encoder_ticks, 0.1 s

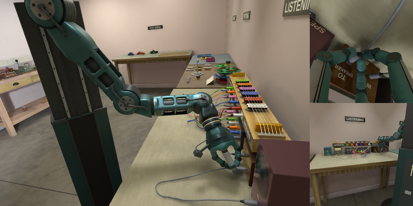R joints -64 24 64 -52 -78 -65, 406 406 42, 34 27 -90, -80 59 -13, 14, tips 0 -21 153, 11 6 149, -11 6 150. Torso joints 811. Base. Camera 726 -29 505, -83 41 -38, 48 87 -10
1323,2320,2771,1454,1165,1310,14,0,-21,153,11,6,149,-11,6,150,811,0,0,2048

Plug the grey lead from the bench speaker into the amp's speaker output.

1327,2325,2764,1459,1171,1301,16,0,-20,152,13,8,153,-11,6,153,811,0,0,2048
